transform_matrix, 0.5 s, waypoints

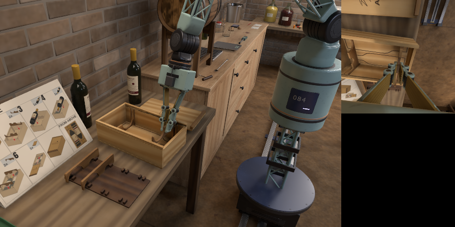R 658 -485 122, 35 -2 -94, 8 100 0, 7. Camera 1475 -87 730, -78 -36 -52, -44 90 3
matrix: -0.935 0.083 0.346 0.658 0.079 0.997 -0.024 -0.485 -0.347 0.005 -0.938 0.122; gripper: 0.007

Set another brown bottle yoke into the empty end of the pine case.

matrix: -0.933 0.085 0.350 0.658 0.081 0.996 -0.026 -0.484 -0.351 0.005 -0.936 0.053; gripper: 0.000
